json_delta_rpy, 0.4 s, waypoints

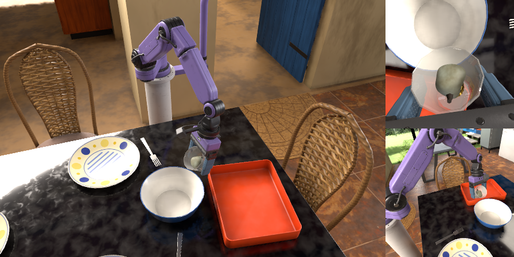R 544 13 143, 2 -21 -98, -98 -19 3, 77. Camera 1215 -226 918, -71 23 -66, 31 95 0

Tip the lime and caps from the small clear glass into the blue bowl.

{"arm": {"position": {"x": 11.7, "y": -1.8, "z": -0.9}, "rotation": {"roll": 2.4, "pitch": -0.8, "yaw": 2.5}, "grip": 0.71}}
